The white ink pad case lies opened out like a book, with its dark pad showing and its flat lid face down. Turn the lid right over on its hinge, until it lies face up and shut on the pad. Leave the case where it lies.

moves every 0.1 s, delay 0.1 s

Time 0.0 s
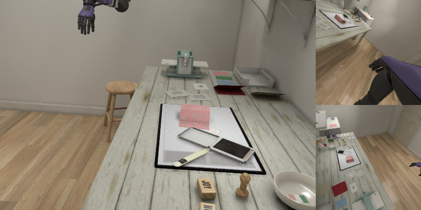C523 R411551629500600500495500400093t515490622i521603619m504605623r487605619l472601598e443518712

hold
Rm500499500
Ri498500500m500485501r500493502l500498501
Ri496500500m500461494r500464501l501481507
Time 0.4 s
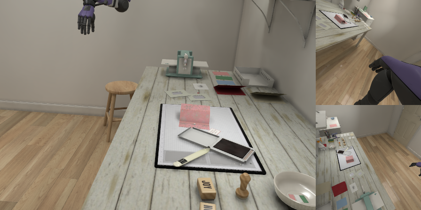C523 R410551629500600500495500400093t515490622i521603619m504604623r487605620l472601598e443518712

Ri495500500m501442477r501442485l504457503
Rm502448466r503439464l509439482
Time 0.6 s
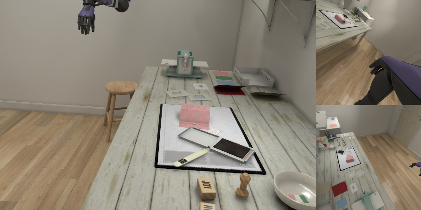C523 R410551629500600500495500400086t515490622i518603619m504578622r487584623l472591603e443518712

Rm502470470r504461461l509451468
Ri499500500m501489483r503483472l507474470
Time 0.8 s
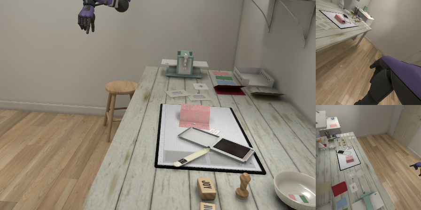C523 R410551629500600500495500400068t515490622i516603619m505542598r490541599l477548596e443518712

Rm501497493
Rr500499495
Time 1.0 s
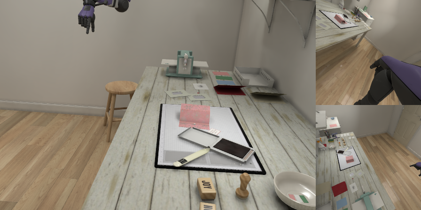C523 R411551629500600500495500400065t515490622i516603619m506537588r491532582l481533575e443518712

Rr500499498l501499498 B501500501
Rr500500498l501499498 B504500505
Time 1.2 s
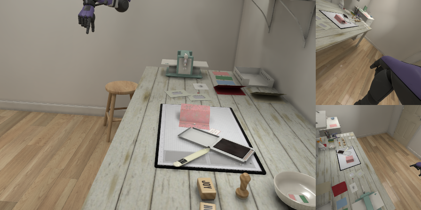C523 R411551629500600500495500400065t515490622i516603619m506537587r491532580l481533572e443518712

B509500510
Rl501500499 B514499515
